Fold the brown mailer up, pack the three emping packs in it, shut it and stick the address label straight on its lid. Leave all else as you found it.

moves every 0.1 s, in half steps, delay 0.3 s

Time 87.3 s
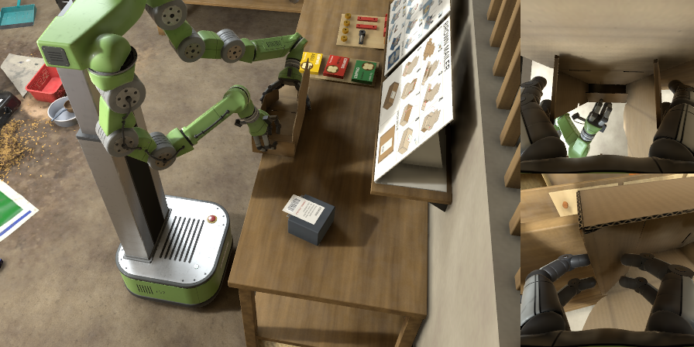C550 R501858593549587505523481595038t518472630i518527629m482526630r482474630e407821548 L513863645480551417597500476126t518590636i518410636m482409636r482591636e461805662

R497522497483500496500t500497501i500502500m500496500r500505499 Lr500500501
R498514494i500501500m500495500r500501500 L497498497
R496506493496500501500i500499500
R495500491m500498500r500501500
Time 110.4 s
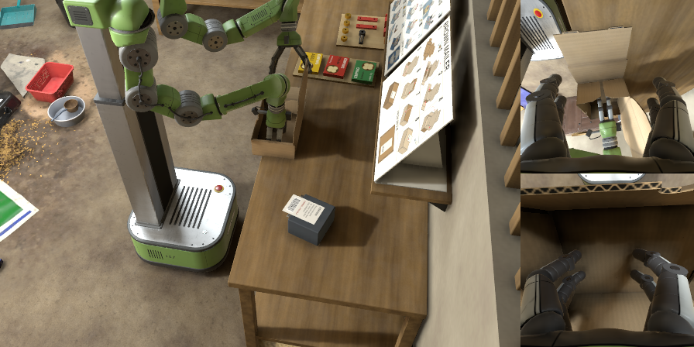C550 R504867605500600500520500598072t518456646i518544646m482544646r482456647e428814591 L518844673502584445596483477126t518574647i518426647m482426647r482574647e445811688

R494498466 L492500464 B498518501
R492498467 L494498466 B499517500
R494498466 L494498466 B499517500
R495500464 L494498466 B499516500
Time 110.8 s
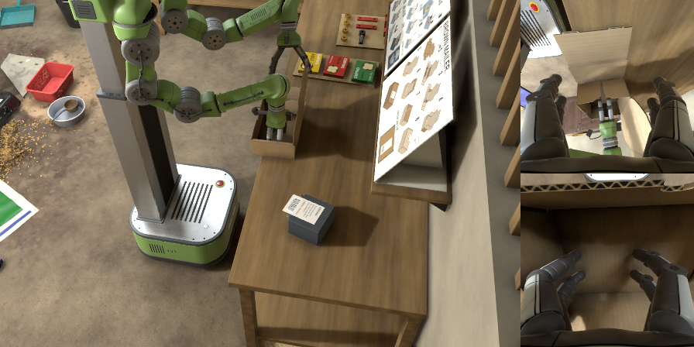C550 R504867605500600500520500598072t518456646i518544646m482544646r482456647e428814596 L518844673502584445596483477126t518574647i518426647m482426647r482574647e444813694

R494500466 L495498467 B498516501
R493498468 L493496468 B499516500
R492498470 L493498468 B499516500
R493498471 L493500471 B499515500
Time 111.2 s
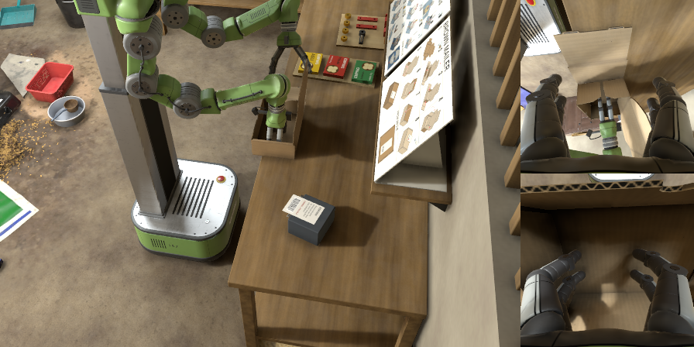C550 R504867605500600500520500598072t518456646i518544646m482544646r482456647e427815601 L518844673502584445596483477126t518574647i518426647m482426647r482574647e444814699

R495500473 L495500473 B498514500
R495500473 L495498473 B499514500
R493500471 L495498473 B499513500
R495498473 L496498474 B499513500
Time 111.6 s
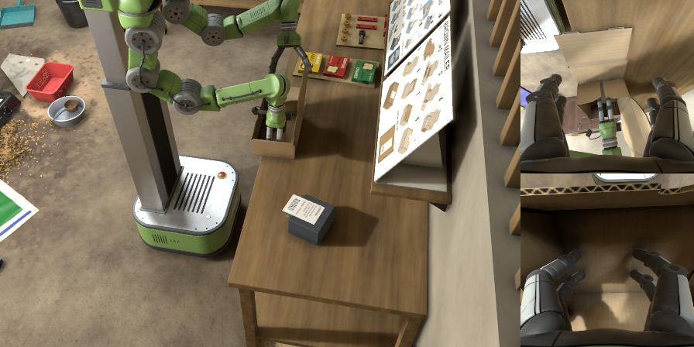C550 R504867605500600500520500598072t518456646i518544646m482544646r482456647e427815606 L518844674502584445596483477126t518574647i518426647m482426647r482574647e444816704

R496498477 L494498476 B499512500
R496498477 L493498477 B499512500
R494500478 L494498478 B499511500
R494500478500502500500 L496498480 B499510500
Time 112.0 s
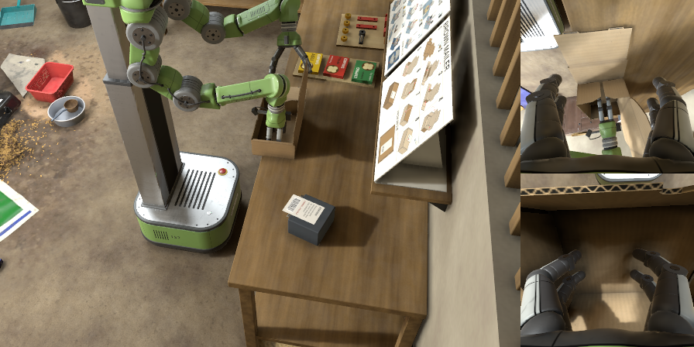C550 R504867605500600500520500598072t518456646i518544646m482544646r482456647e427815610 L518844673502584445596483477126t518574647i518426647m482426647r482574647e444816708

R495498483 L497498481500502500500 B499509501
R497498484 L495500483 B499508501
R497500484 L497500484 B500508500
R497500484 L495500486 B500507499
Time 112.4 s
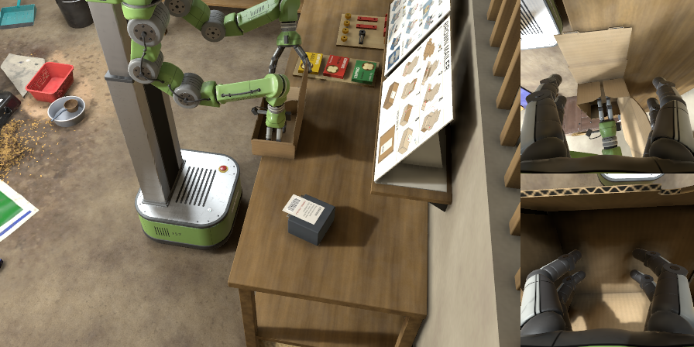C550 R503867605500600500521500598072t518456646i518544646m482544646r482456647e427815614 L518844674502583445596483477126t518574647i518426647m482426647r482574647e444817712

R497500487 L497498487 B500507500
R496498490 L496498490 B499506500
R495498491 L496498493 B499505500
R496498493 L496498493 B500503500
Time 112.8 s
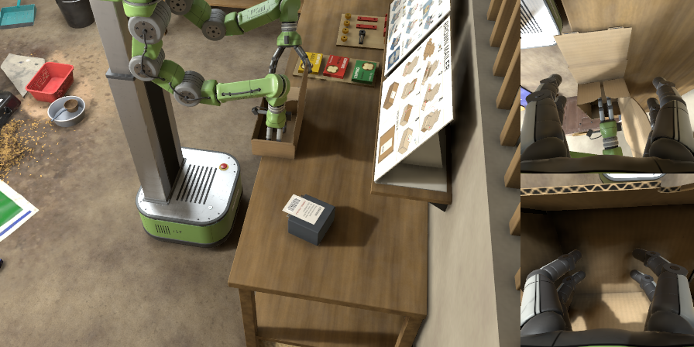C550 R504867605500600500521500598072t518456646i518544646m482544646r482456647e428814616 L518844673501584445596483477126t518574647i518426647m482426647r482574647e445817715

R496498493 L496498493 B500503500
hold
R500500497 L500500497
L497498500
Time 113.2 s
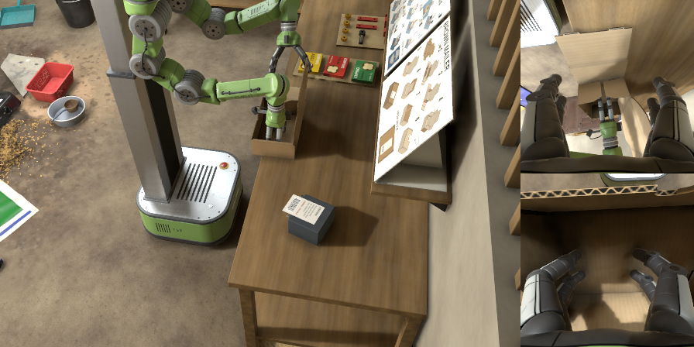C550 R503867605500600500521500598072t518456646i518544646m482544646r482456647e428814618 L518844674502583445596483477126t518574647i518426647m482426647r482574647e445817716

hold
L497498500
hold
hold
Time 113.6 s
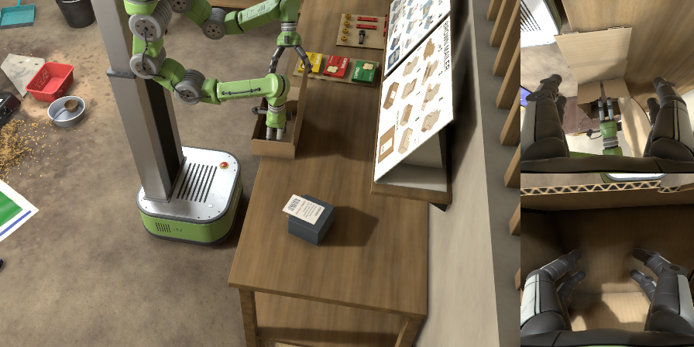C550 R504867605500600500521500598072t518456646i518544646m482544646r482456647e428814618 L518844673501583445596483477126t518574647i518426647m482426647r482574647e445817717

R499506499 L481510509501476499500t500497500i500503500m500503500r500497500
R498514494500498500500 L462520518500450497500t500491500i500509500m500509500r500491500
R495516494 L451526523500438497500t500488500i500511500m500511500r500488500
R493520493 L452524521500436497500t500490500i500510500m500510500r500489500
R495522494500498500500t501500500r500499500 L455526519503436497500t500493499i500510499m500510499r500489499
